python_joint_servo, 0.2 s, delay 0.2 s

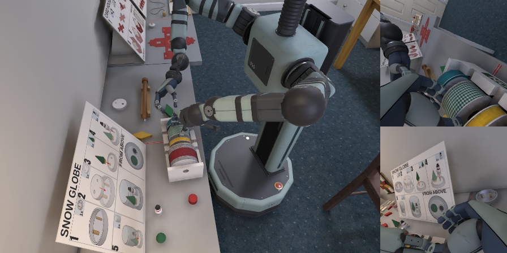R joints 114 42 46 124 -9 25 9, 493 5 151, 4 95 -30, 97 -10 -20, 37, tips 12 14 105, 18 64 106, 3 64 105, -11 64 102. L joints 130 35 40 112 13 -20 -113, 478 81 102, 34 -4 -94, 19 98 3, 37, tips 13 -15 104, 18 -64 105, 3 -64 105, -10 -58 102. Torso joints 652. Base. Camera 653 647 839, -23 -59 -77, -93 36 0
right.servo_j([1.990, 0.726, 0.798, 2.160, -0.157, 0.433, 0.157])
right.gripper.move(0.037)
right.move_thumb(0.012, 0.014, 0.105)
right.move_index(0.018, 0.064, 0.106)
right.move_middle(0.003, 0.064, 0.105)
right.move_ring(-0.011, 0.064, 0.102)
left.servo_j([2.272, 0.608, 0.701, 1.956, 0.234, -0.349, -1.978])
left.gripper.move(0.037)
left.move_thumb(0.013, -0.015, 0.104)
left.move_index(0.018, -0.064, 0.105)
left.move_middle(0.003, -0.064, 0.105)
left.move_ring(-0.010, -0.058, 0.102)
torso.move(0.652)
base.move(0.000, 0.000, 0.000)

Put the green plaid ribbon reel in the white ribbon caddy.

left.gripper.move(0.040)
left.move_thumb(0.013, -0.012, 0.104)
left.move_index(0.018, -0.066, 0.105)
left.move_middle(0.003, -0.065, 0.105)
left.move_ring(-0.010, -0.060, 0.102)
base.move(0.000, 0.000, -0.001)
